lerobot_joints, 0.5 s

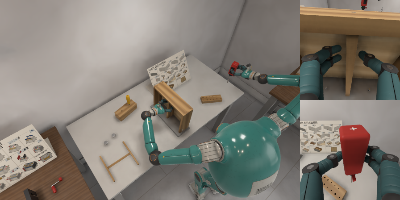R joints 14 121 -7 127 3 -20 -157, 547 -327 336, 92 25 -31, 27 -96 3, 34, tips 0 -21 142, 12 30 148, -12 31 148. L joints 36 58 -8 89 -50 65 -161, 522 225 204, 24 -95 -22, -97 -25 0, 36, tips 0 27 145, 12 -26 146, -12 -26 147. Torso joints 452. Base. Camera -218 681 1403, 56 -22 -80, -38 -92 -2
{"right_j1.pos": 13.8, "right_j2.pos": 121.2, "right_j3.pos": -7.0, "right_j4.pos": 126.6, "right_j5.pos": 2.7, "right_j6.pos": -19.5, "right_j7.pos": -156.9, "right_grip.pos": 27, "right_thumb_x.pos": 0.0, "right_thumb_y.pos": -21.0, "right_thumb_z.pos": 141.7, "right_index_x.pos": 11.5, "right_index_y.pos": 30.5, "right_index_z.pos": 147.9, "right_middle_x.pos": -11.5, "right_middle_y.pos": 30.6, "right_middle_z.pos": 148.0, "left_j1.pos": 35.9, "left_j2.pos": 58.2, "left_j3.pos": -8.2, "left_j4.pos": 89.3, "left_j5.pos": -49.9, "left_j6.pos": 65.5, "left_j7.pos": -161.4, "left_grip.pos": 29, "left_thumb_x.pos": 0.0, "left_thumb_y.pos": 27.1, "left_thumb_z.pos": 145.2, "left_index_x.pos": 11.5, "left_index_y.pos": -26.1, "left_index_z.pos": 146.3, "left_middle_x.pos": -11.5, "left_middle_y.pos": -26.0, "left_middle_z.pos": 146.5, "t1.pos": 451.6, "forward.pos": 0.0, "left.pos": 0.0, "turn_left.pos": 0.0}

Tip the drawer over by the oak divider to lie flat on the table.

{"right_j1.pos": 13.9, "right_j2.pos": 121.3, "right_j3.pos": -7.1, "right_j4.pos": 126.6, "right_j5.pos": 2.7, "right_j6.pos": -19.6, "right_j7.pos": -156.9, "right_grip.pos": 15, "right_thumb_x.pos": 0.0, "right_thumb_y.pos": 18.2, "right_thumb_z.pos": 115.2, "right_index_x.pos": 11.5, "right_index_y.pos": -9.2, "right_index_z.pos": 132.5, "right_middle_x.pos": -11.5, "right_middle_y.pos": -9.3, "right_middle_z.pos": 132.6, "left_j1.pos": 35.8, "left_j2.pos": 58.2, "left_j3.pos": -8.2, "left_j4.pos": 89.5, "left_j5.pos": -49.9, "left_j6.pos": 65.2, "left_j7.pos": -161.3, "left_grip.pos": 22, "left_thumb_x.pos": 0.0, "left_thumb_y.pos": 23.1, "left_thumb_z.pos": 145.2, "left_index_x.pos": 11.5, "left_index_y.pos": -22.1, "left_index_z.pos": 146.3, "left_middle_x.pos": -11.5, "left_middle_y.pos": -21.5, "left_middle_z.pos": 146.5, "t1.pos": 451.7, "forward.pos": 0.0, "left.pos": 0.0, "turn_left.pos": 0.0}
